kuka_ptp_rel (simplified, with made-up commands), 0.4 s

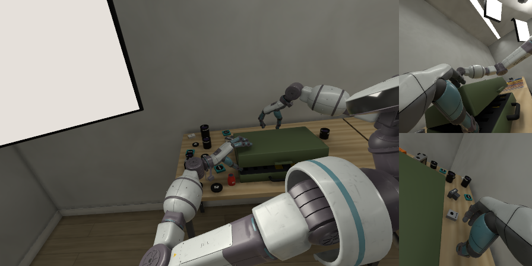R joints 107 30 -68 80 79 -64 -7, 889 -34 902, -1 1 -100, 62 79 0, 61, tips 21 17 153, 33 99 155, 9 99 155. L joints 43 62 -16 110 153 -48 -74, 617 223 930, 11 -84 -53, -32 47 -82, 110, tips 21 7 153, 30 -123 155, 6 -123 154. Torso joints 348. Base. Camera -223 477 1601, 86 -6 -51, -15 -98 -14

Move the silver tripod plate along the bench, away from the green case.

R: PTP_REL {A1 0.20, A2 -9.09, A3 -1.19, A4 -7.82, A5 1.21, A6 0.95, A7 -5.99}
R: GRIP(61.7)
L: PTP_REL {A1 0.08, A2 0.05, A3 -0.01, A4 0.10, A5 -0.02, A6 0.09, A7 0.09}
L: GRIP(106.3)
